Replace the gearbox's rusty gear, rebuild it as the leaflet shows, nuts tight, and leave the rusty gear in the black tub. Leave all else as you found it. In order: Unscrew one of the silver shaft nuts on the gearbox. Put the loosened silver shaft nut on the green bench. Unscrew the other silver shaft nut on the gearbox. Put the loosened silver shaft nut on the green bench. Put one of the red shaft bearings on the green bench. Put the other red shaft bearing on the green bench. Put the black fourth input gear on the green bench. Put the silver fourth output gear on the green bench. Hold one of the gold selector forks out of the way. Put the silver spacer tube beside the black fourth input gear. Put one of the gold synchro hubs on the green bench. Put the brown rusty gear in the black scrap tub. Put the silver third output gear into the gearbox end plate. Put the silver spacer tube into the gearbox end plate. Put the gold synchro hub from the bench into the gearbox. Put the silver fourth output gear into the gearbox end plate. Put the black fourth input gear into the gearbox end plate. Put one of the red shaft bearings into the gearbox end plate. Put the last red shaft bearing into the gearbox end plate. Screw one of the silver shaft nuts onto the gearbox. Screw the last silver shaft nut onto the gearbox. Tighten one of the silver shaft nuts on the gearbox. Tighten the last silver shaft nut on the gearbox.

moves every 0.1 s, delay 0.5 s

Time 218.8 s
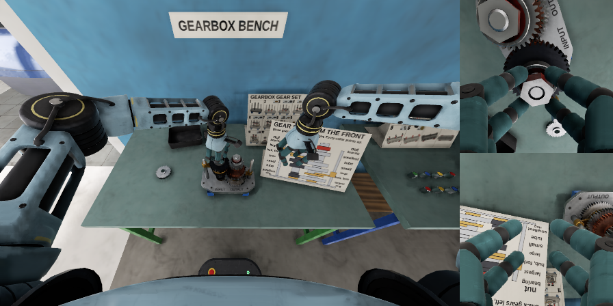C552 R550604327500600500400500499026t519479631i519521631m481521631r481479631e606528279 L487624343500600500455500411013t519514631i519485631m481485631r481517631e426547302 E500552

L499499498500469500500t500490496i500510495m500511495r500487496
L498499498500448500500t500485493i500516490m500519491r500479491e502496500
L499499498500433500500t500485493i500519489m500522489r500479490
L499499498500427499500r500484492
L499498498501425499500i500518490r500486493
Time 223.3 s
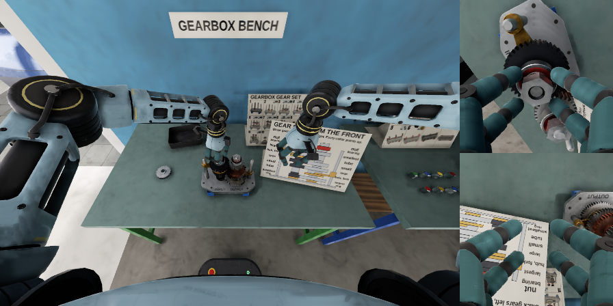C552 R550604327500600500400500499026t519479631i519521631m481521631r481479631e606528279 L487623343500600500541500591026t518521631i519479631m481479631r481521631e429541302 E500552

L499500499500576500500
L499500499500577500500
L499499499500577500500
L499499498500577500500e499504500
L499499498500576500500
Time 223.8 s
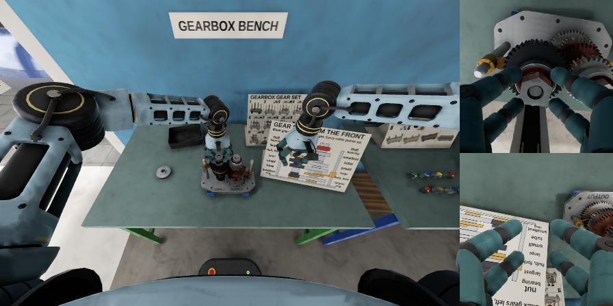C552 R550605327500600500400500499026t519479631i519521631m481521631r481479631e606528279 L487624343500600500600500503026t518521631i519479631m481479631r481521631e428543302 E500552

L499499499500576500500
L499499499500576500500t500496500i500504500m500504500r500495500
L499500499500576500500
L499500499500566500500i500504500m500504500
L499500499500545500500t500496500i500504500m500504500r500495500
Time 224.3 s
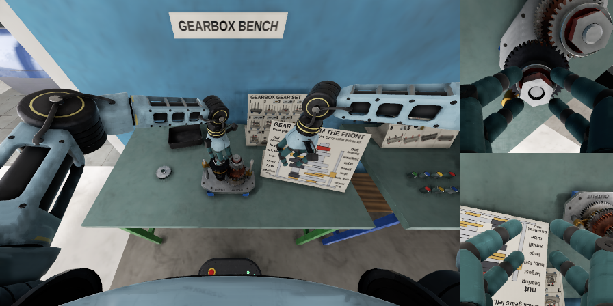C552 R550605327500600500400500499026t519479631i519521631m481521631r481479631e606528279 L487624343500600500564500423026t518521631i519479631m481479631r481521631e427546302 E500552

L499499499500524500500t500496500i500504500m500504500r500495500
Li500504500m500504500r500495500
Lt500496500i500504500m500504500r500495500
Lt500496500i500504500m500504500r500495500
Li500504500m500504500r500495500
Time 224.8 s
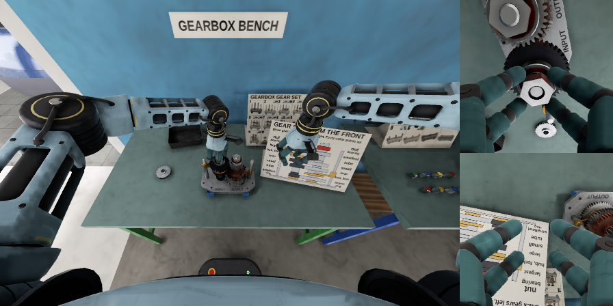C552 R550604327500600500400500499026t519479631i519521631m481521631r481479631e606528279 L487624343500600500463500407019t518517631i519483631m481483631r481517631e426547302 E500552

L500500499500490500500t500502500i500504500m500504500r500494499
L500500499500469500500i500505500m500499500r500494499e503496500
L500500499500448500500i500505500r500493499
L500500499500433499500i500505500
L500500498500427499500i500506500
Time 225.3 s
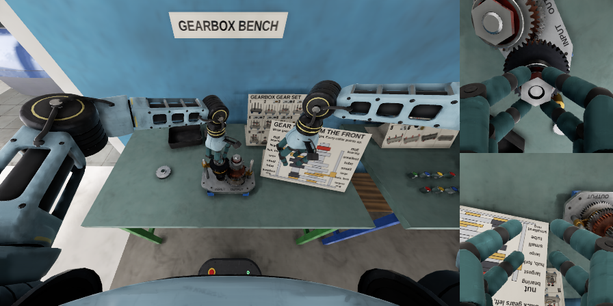C552 R550604327500600500400500499026t519479631i519521631m481521631r481479631e606528279 L487623343500600500451500413009t518512631i519487631m481488631r481511632e426548302 E500552

L500500499500425499500t500495498i500509496m500509497r500491495
L500500499500424500500t500490496i500516491m500517493r500483491
L500500499500424500500t500486494i500522487m500522489r500477487e503495500
L500500498500424500500m500519490r500477487
L500499498500424500500t500490496r500478488
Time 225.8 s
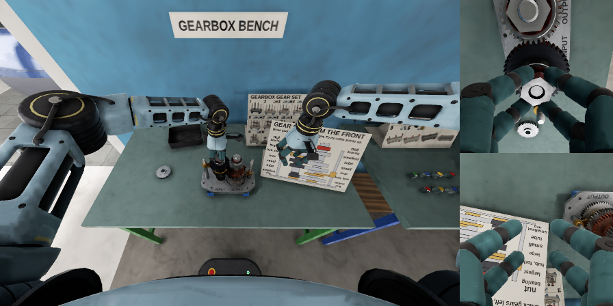C552 R550604327500600500400500499026t519479631i519521631m481521631r481479631e606528279 L487623344500600500500500400008t518515631i519490632m481487631r481509632e426546302 E500552

L500499499500424500500m500518491
L500499499500424500500
L500499499500424500500e505493500
L500499499501423500500
L500499499500423500500
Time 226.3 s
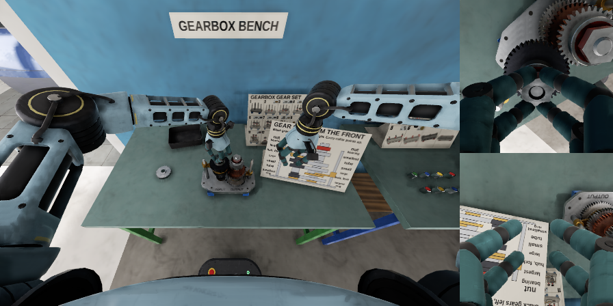C552 R550605327500600500400500499026t519479631i519521631m481521631r481479631e606528279 L487624343500600500584500446002t519510629i519492631m481491630r481507631e427545302 E500552

L500499499500423500500
L500499499500424500500
L500499499500424500500
L500499499500424500500i500519490e508491500
L500499499500424500500
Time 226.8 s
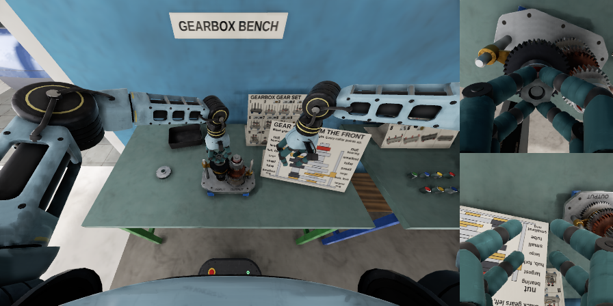C552 R550605327500600500400500499026t519479631i519521631m481521631r481479631e606528279 L487624343500600500590500543002t519510629i519492631m481491630r481507631e428543302 E500552

L499499499500424500500
L499499499500424500500
L499499499500424500500
L499499499500423500500
L499498499500434500500
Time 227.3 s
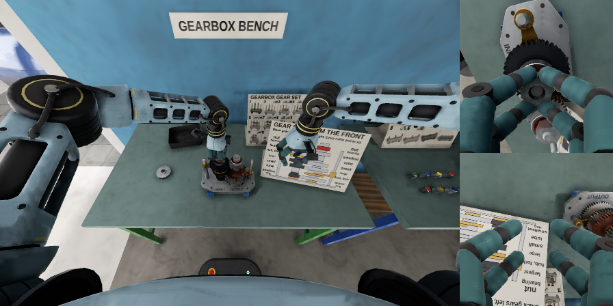C552 R550605327500600500400500499026t519479631i519521631m481521631r481479631e606528279 L487624343500600500512500599002t519510629i519492631m481491630r481507631e429540302 E500552

L499495499500455500500
L499489498500476500500
L499479496
L498474489t499493497i501516492m501515493r501481490
L497477475500500500500t499495498i501513494m501512495r501484492
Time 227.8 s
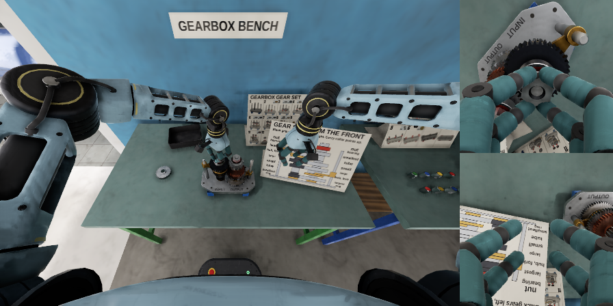C552 R550605327500600500400500499026t519479631i519521631m481521631r481479631e606528279 L487624343500600500423500563001t519510629i519493631m481492630r481507631e431536301 E500552

L497488459500502500500i501513494m501512495r501484492
L496502446500503500500t499493498i501515493m501514493r501482491e486482491
R493501501 L495519441499504500500t499492497i501517492m501516492r501480490e490489494
R480505506 L496538445499504500500t499491496i501519490m501518490r501478488
R464510512 L496554453499504500500t499491496i501519490m501518491r501478488
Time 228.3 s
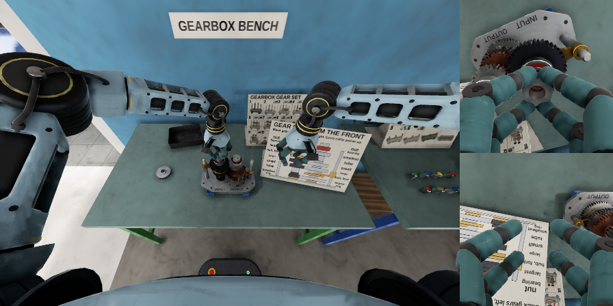C552 R550605327500600500400500499026t519479631i519521631m481521631r481479631e606528279 L487618342500600500407500538002t519510629i519492631m481492630r481507631e431532300 E500552

R448515518 L497566462499504500500i501519490m501518491r501479488
R438518522 L497571468499504499500i501519490m501518491r501479488e509539513
R432519524 L497573470499504499500e502554513
R429519524 L497573472500504499500e494567510
R428519523e434516532 L498573474500504499500e492577505
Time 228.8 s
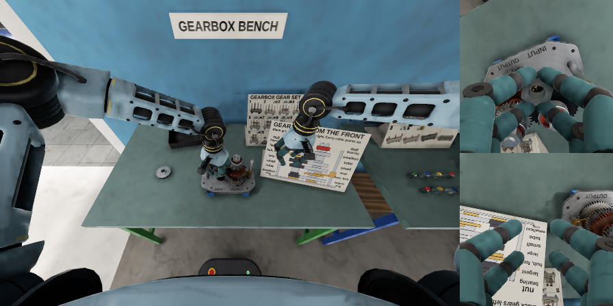C552 R547605329500600500400500499026t519479631i519521631m481521631r481479631e605528281 L486622324500600501409499541001t519510629i519492631m481492630r481507631e426526298 E500552

R432518521 L498570478500504499500i501518491m501517491r501479488e490578499
R442516518 L499562485501503500500e492571494
R456513513 L499548490501502500500e493557491
R473508508 L499530495e494537492
hold
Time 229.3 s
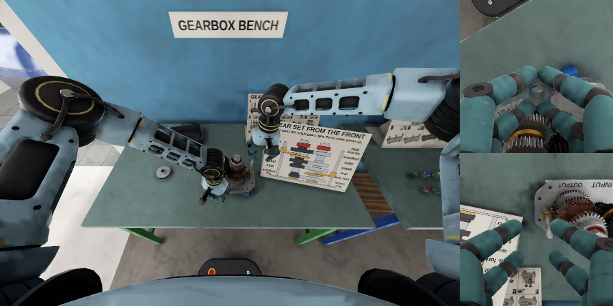C552 R525612337501600499400501499026t519479631i519521631m481521631r481479631e586530295 L486649312500600500411500546001t519510629i519493631m481492630r481507631e429540302 E500552

Li501518491m501517491r501479488
Lt499493497i501515493m501514493r501482490
Lt499495498i501512495m501511495r501485492
Li501512495m501511495r501485492
Li502512494m501511494r501485492
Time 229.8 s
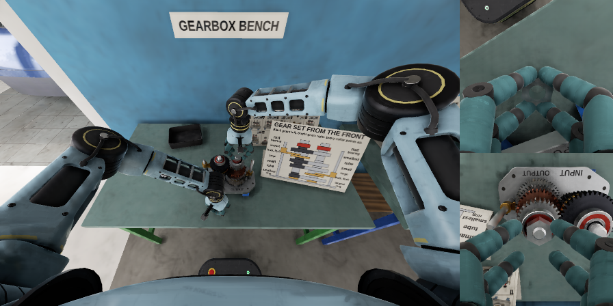C552 R506618343500600499400500499026t519479631i519521631m481521631r481479631e566536302 L486670307500600499413500549000t519510629i519493631m481493630r481507631e427566300 E500552

Li502512494m502511494r502485492
R501499499 L501499499i502512494m502511494r502484492
Li502512494m502511495r502485492
Li502512494m502511495r502485492
Li502512494m502511495r502485492
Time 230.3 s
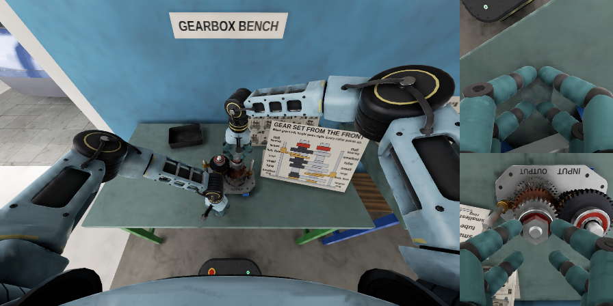C552 R505618344500600500400500499026t519479631i519521631m481521631r481479631e565537302 L486671307500600500413500549001t519510629i519492631m481492630r481507631e426568300 E500552

Li502512495m502512495r502485492
Li502512495m502512495r502485492
Li502512494m502512494r502485492
R501500498 L500500499i502512494m502512494r502485492
R501506498 L500507499i502512494m502512494r502485492e501509498
R501513498500501500500 L500514499i502512495m502511495r502484492e499518495
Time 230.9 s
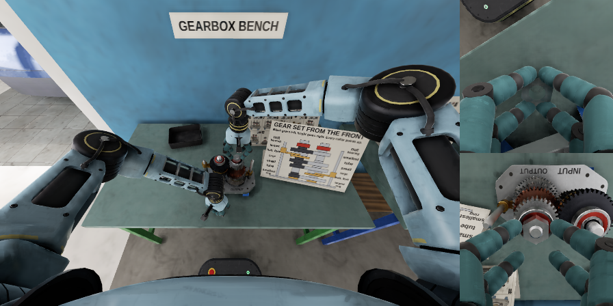C552 R506618344500600500400500499026t519479631i519521631m481521631r481479631e565537302 L486671307500600500413500549001t519510629i519492631m481492630r481507631e426568300 E500552

R500519499 L500519499i502512495m502511495r502484492e499523493
R500520499t500505500i500495500m500495500r500505500 L500519500i502512495m502511495r502484492e499523492
R499515499 L500516500t498494497i502514493m502513493r502483491
Rt500506500i500495500m500495500r500505500 L500513499t499494497i502512494m502512494r502485492
Rt500506500i500495500m500495500r500505500 L500508499t500498499i501505498m501505498r501494497
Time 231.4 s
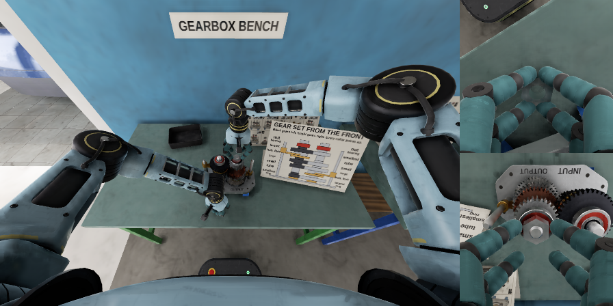C552 R506618344500600500400500499026t519479631i519521631m481521631r481479631e565537302 L486671307500600500413500549001t519510629i519492631m481492630r481507631e426568300 E500552

Rt500506500i500495500m500495500r500505500 Lt500501500i500499500m500499500r500501500
Rt500501500i500495500m500495500r500505500 Lt500503500i500497500m500497500r500503500
Rt500499500i500495500m500495500r500505500 Lt500505500i500495500m500495500r500505500
Ri500495500m500495500r500505500 Lt499512501i500486500m500488501r500514500
Ri500494500m500495500r500505500 Lt499514502i500485500m500486501r500516500
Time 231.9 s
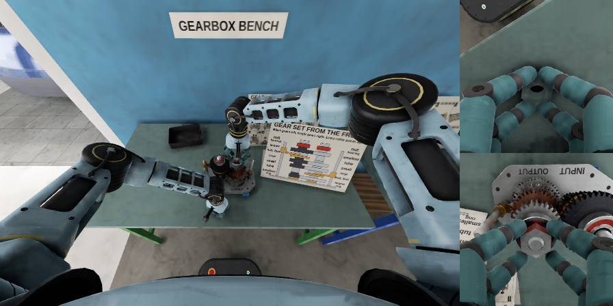C552 R506625344500600499400500500017t519484631i519517631m481517631r481483631e564540303 L486678307500600500413500549001t519510629i519493631m481492630r481507631e426576297 E500552

R501500499i500494500m500499500r500506500 Lt499510502i500485500m500490501r500516500
Ri500493499r500504499 Lt500501501i500488500m500496501r500512500
Rt500506498i500492496m500493497r500508496 Lt500500501i500496500m500501500r500504500
Rt500511496i500484492m500484493r500516492 Lt500494498i500512497m500510497r500488497
Rt500515493i500477487m500478488r500523487 Lt500489496i500522494m500518493r500477494
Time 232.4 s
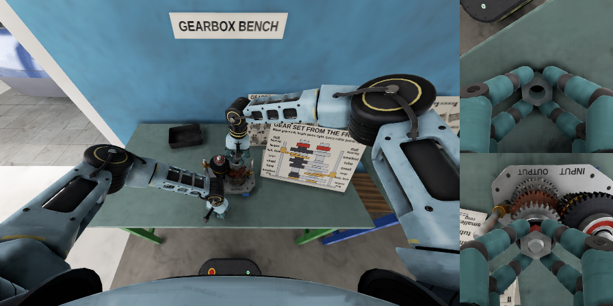C552 R505625344500600500400500500009t519486631i519512631m481511631r481489631e564540304 L486679307500600500413500549011t519515629i519488631m481487630r481512631e426577298 E500552

Rt500512494m500480489 Lt500487495i500525492m500521492r500475492
Rt499511495 Lt500502502i500496502m500493502r500504502
Ri500479489r500520489 Lt500508504i500488505m500486505r500512505
Rr500520490 Lt500510504i500485505m500482505r500514504
Li500491502m500491502
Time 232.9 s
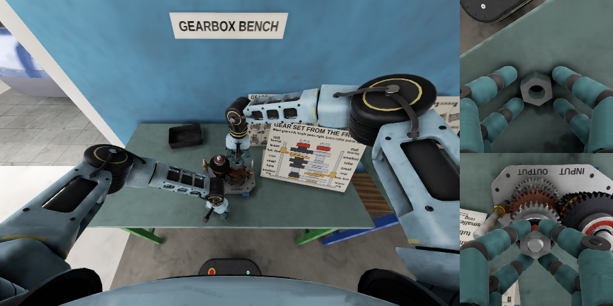C552 R506625344500600500400500500005t519488631i519509632m481508631r481491631e564540304 L486679307500600500413500549031t519523631i519475630m481480631r481525631e427576298 E500552

R501500499500497500500t499515493i500472483m500475485r500527484 L500495499t500506502i500496501m500498501r500505501
R501501499500490500500t499516492i500469480m500473483r500529481 L500482499t500505501m500501500r500501500
R501502499500479500500t499516492r500530481 L498466500500501500500t500515500i500490500m500492500r500509500
R501502499501466500500t499517491m500473482r500529481 L495451502500504500500t500509499i500491500r500508500
R501502499501456500500 L488445504500508500500t500505499
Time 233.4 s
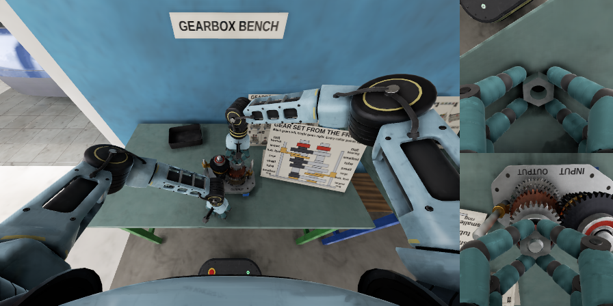C552 R506625344500600500400500500001t519491629i519508631m481506630r481492631e564540303 L486679307500600500413500549022t519519631i519481631m481481631r481519631e427576297 E500552

R501502499501450500500 L480444508500514500500t500499499i500497499
R501502499500445500500 L473447511500520500500
R502502499500438499500 L469449513500523501500e467462493
R502502499500433499500 L467450514499524501500e468462490
R502502499501429500500 L467450515499525501500
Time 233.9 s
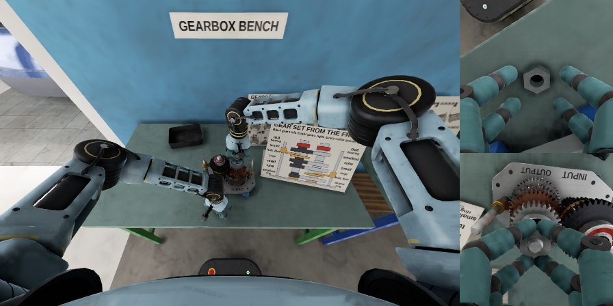C552 R506625344500600500401499484000t520493629i519509631m481503629r481492631e564541304 L485671307500600500413500550045t519532632i519472632m481473631r481528631e424572298 E500552

R502501500501428500500 L466450515499525501500
R502501500501427500500 L466450515500525501500
R502501500500427500500 L466450515500525501500
R501501501500428500500 L466450515500525501500
R501501501500428500500 L466450515499525501500
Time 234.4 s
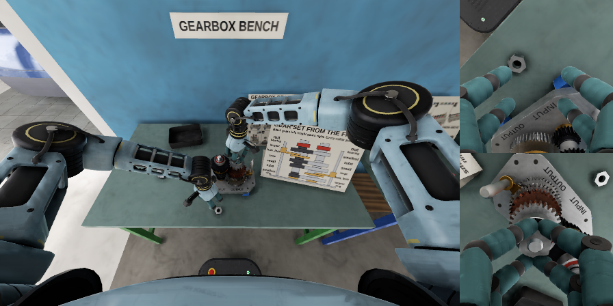C552 R506625344500600499437499423000t521494629i519509631m481502629r481492631e566543304 L476651312501600501427500569046t519531631i519469631m481469631r481531631e411558297 E500552

R501501501501428501500 L465450515499525501500
R501501501501427501500 L465451515499525501500
R501500501500427501500 L465451515500525501500
R500500501500427500500 L467453514500524501500
R500500501500428501500e500502500 L471458512500522501500
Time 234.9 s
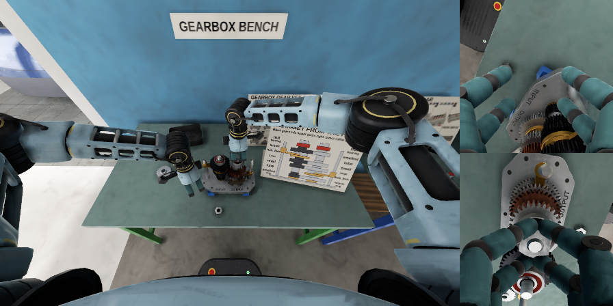C551 R506625344500600499526499403000t521494629i519509631m481502629r481492631e567546304 L463632318500600501453500588046t519531631i519469631m481469631r481531631e398547289 E500552

R500500501500428501500 L477467509499517500500
R499500501500428501500
R499500501500428501500
R499500501500428501500 L497496500500502501500
R499499500500427501500 L499499500
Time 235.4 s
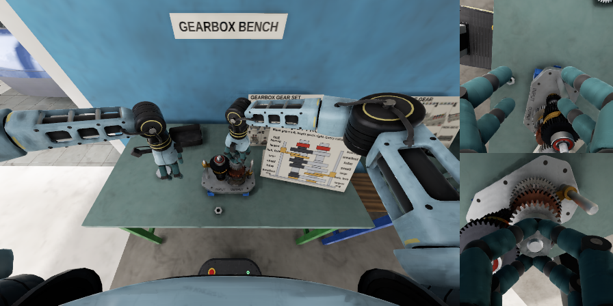C551 R506625344500600499594499465000t521494629i519509631m481502629r481492631e567548304 L449613324500600501484500599047t519531631i519469631m481469631r481531631e389541279 E500552

R498499500500427501500
R498499500500427500500
R498499499500428500500
R498499499500428500500
R498499499500428501500
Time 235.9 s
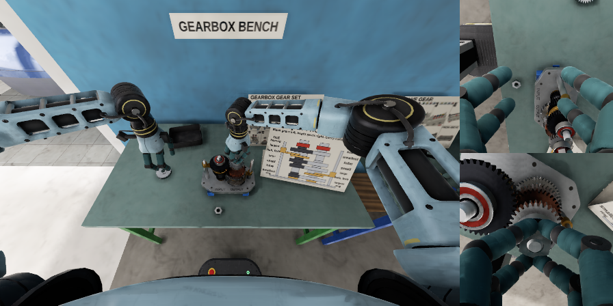C552 R506625344500600500583500555000t521494629i519509631m481502629r481492631e568549304 L443605326501600500499500600047t519531631i519469631m481469631r481531631e386539276 E500552

R499499498500436501500t498512493i500472483m500479486r500527483
R499499498500455501500t498503498i500485492m500493494r500514492
R499499498500474500500t498491502i500504499m500511501r500495499
Rt498486502i500512500m500519502r500487500
Rt499485502i500514500m500520502r500486500
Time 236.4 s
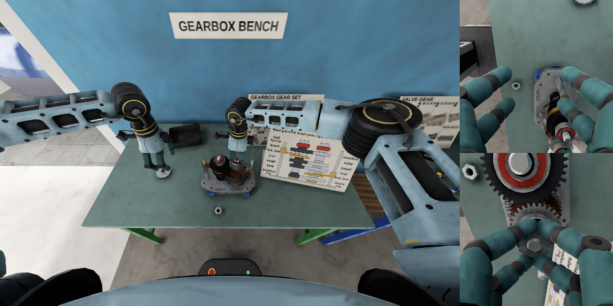C552 R506625344500600500504500600000t521494629i519508631m481502629r481492631e568551304 L443605326500600500499500600047t519531631i519469631m481469631r481531631e386539275 E500552

Rt499488502i500514501m500518502r500487501
Rt499496501i500506501m500508501r500494501
Rt499500500i500501500m500501500r500499500 L501499499
Rt500502499i500498500m500497500 Le502496501
Rr500502500e498498501
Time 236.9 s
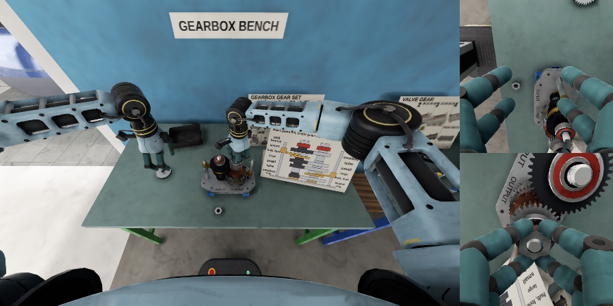C552 R506625344500600500449500586004t520490629i519510630m481506629r481490630e569551303 L443605325500600500499500600047t519531631i519469631m481469631r481531631e386539275 E500552

Rt500501500
hold
hold
hold
hold
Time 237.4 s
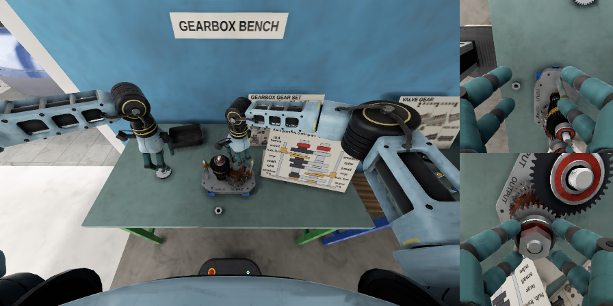C552 R506625344500600500447500585028t518478631i519522631m481523631r481477631e569551304 L443605325500600500499500600047t519531631i519469631m481469631r481531631e386539275 E500552

hold
L502499499
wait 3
R501499499500522500500
R501499499500545500500
R501499499500564500500
